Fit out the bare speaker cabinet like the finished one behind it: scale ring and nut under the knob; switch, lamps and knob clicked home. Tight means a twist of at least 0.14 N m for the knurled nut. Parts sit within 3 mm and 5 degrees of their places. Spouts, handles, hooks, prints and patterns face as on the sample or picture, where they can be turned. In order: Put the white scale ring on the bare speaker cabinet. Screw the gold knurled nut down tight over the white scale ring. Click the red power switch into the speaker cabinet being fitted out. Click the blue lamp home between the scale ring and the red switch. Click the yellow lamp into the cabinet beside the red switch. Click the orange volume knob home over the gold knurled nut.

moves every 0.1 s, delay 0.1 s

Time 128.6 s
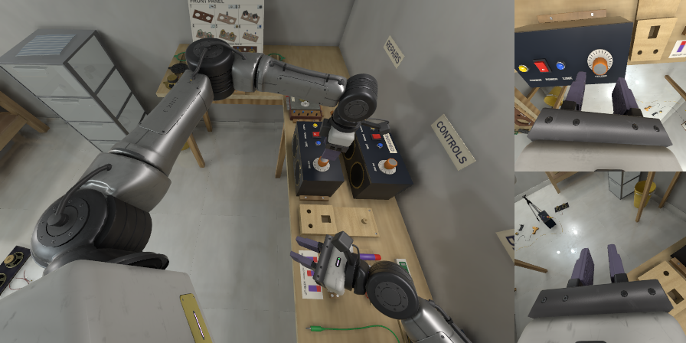C560 R524619267419542542546500589025e598595175 L555611333500600500472500404044e476564354

L500490500
hold
hold
hold
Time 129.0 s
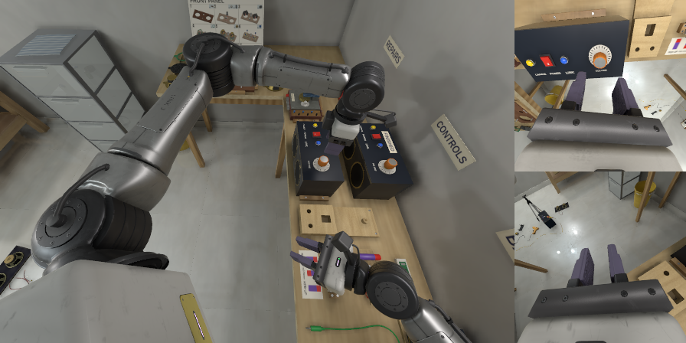C560 R524619267419542542546500589025e598595175 L555607333500600500472500404044e476561354

hold
hold
hold
hold
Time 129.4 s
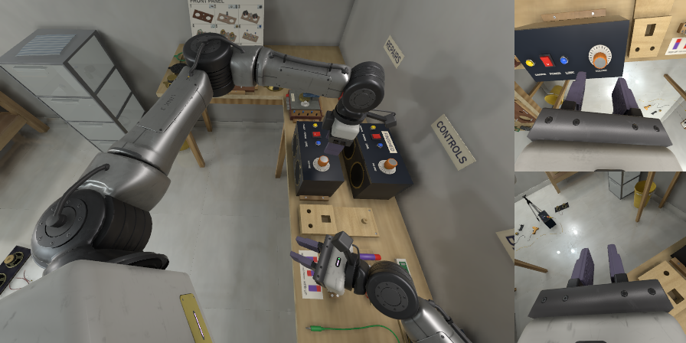C560 R524619267419542542546500589025e598595175 L555607333500600500472500404044e476561354

hold
hold
hold
hold
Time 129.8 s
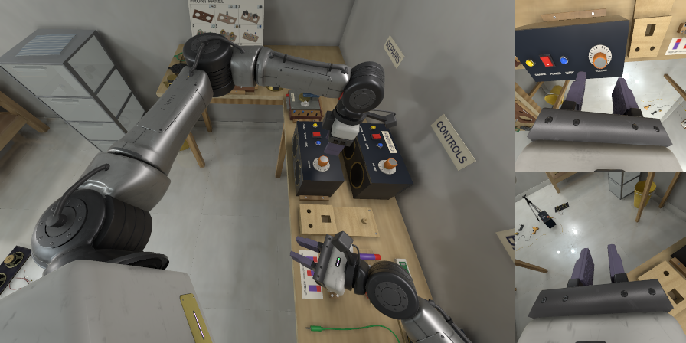C560 R524619267419542542546500589025e598595175 L555607333500600500472500404044e476562354

done
